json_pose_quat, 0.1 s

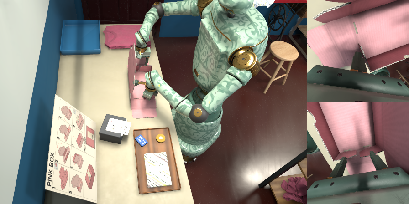R 459 -173 72, 1 0 -100, 99 -12 1, 71. L 458 77 39, -2 -18 -98, -60 -78 16, 0. Base. Camera 745 896 1123, -22 -57 -79, -97 24 10
{"right": {"position": [0.459, -0.173, 0.072], "rotation": [0.005, 0.749, 0.663, 0.005], "gripper": 0.071}, "left": {"position": [0.458, 0.077, 0.039], "rotation": [0.091, 0.944, -0.317, 0.020], "gripper": 0.000}, "base": [0.000, 0.000, 0.000]}

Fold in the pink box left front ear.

{"right": {"position": [0.458, -0.174, 0.060], "rotation": [0.001, 0.749, 0.662, 0.000], "gripper": 0.072}, "left": {"position": [0.455, 0.043, 0.039], "rotation": [0.091, 0.944, -0.317, 0.023]}}
